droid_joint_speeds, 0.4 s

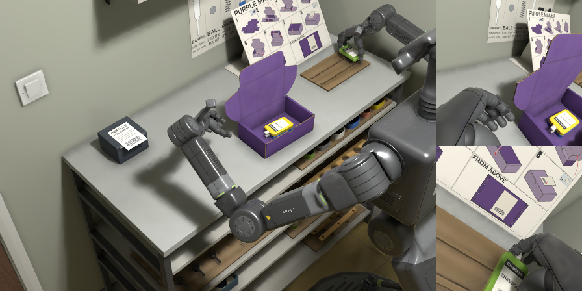R joints 51 56 -32 68 60 -64 3, 576 -514 946, 0 0 -100, 100 -8 0, 94, tips 15 -5 125, 21 98 126, 4 110 124, -12 101 121, -28 101 104. L joints 43 30 -5 84 81 -91 12, 518 204 1038, -29 -67 -68, -92 39 1, 45, tips 15 -17 124, 21 -77 125, 4 -77 125, -12 -78 122, -28 -79 109. Torso joints 325. Base. Camera -442 1069 2177, 55 -48 -68, -68 -73 -3

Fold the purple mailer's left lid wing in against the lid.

[-0.21, 0.24, 0.09, 0.81, 0.20, -0.20, 0.18, 0.17, 0.000, 0.000, 0.000, 0.000, 0.000, 0.000, 0.000, 0.000, 0.000, 0.000, 0.000, 0.000, 0.000, 0.000, 0.000, 0.17, -0.18, 0.00, -0.40, -0.18, 0.34, 0.23, 0.53, 0.000, 0.000, 0.000, 0.000, 0.000, 0.000, 0.000, 0.000, 0.000, 0.000, 0.000, 0.000, 0.000, 0.000, 0.000, 0.000, 0.000, 0.000, 0.000]
